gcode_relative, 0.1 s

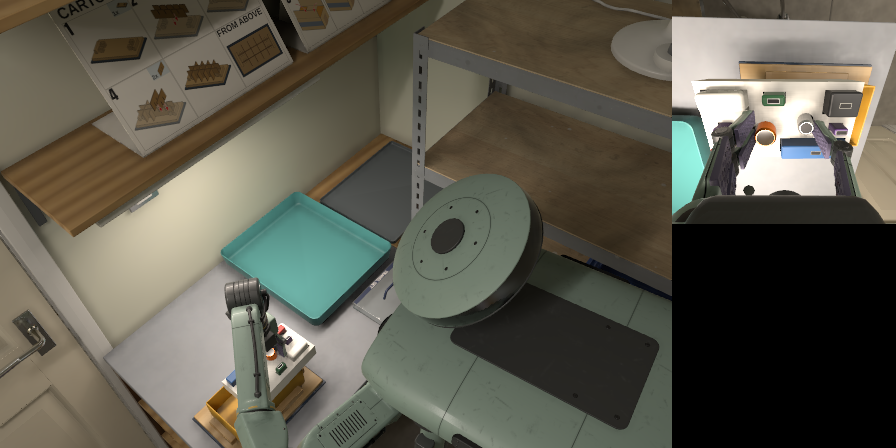R 539 127 145, 0 0 -100, 7 100 0, 72. Base. Camera -88 536 1300, 46 -53 -71, -80 -59 -9

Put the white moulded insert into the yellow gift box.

G91 G1 X4.3 Y11.6 Z-0.9 A-0.1 B-0.5 C-0.3 S61.8
